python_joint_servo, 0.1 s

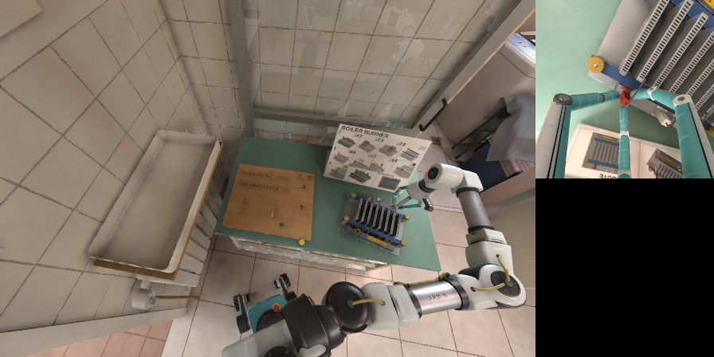R joints 88 109 -85 74 -83 86 102, 287 -747 72, 2 4 -100, 73 68 4, 21, tips 0 -16 198, 15 9 199, -15 8 199. Torso joints 241. Base. Camera 160 -37 988, 47 -18 -86, -36 -93 -1
arm.servo_j([1.536, 1.905, -1.490, 1.296, -1.451, 1.502, 1.777])
arm.gripper.move(0.021)
arm.move_thumb(0.000, -0.016, 0.198)
arm.move_index(0.015, 0.009, 0.199)
arm.move_middle(-0.015, 0.008, 0.199)
torso.move(0.241)
base.move(0.000, 0.000, 0.000)

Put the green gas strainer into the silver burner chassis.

arm.gripper.move(0.024)
arm.move_thumb(0.000, -0.018, 0.199)
arm.move_index(0.016, 0.009, 0.199)
arm.move_middle(-0.016, 0.009, 0.199)
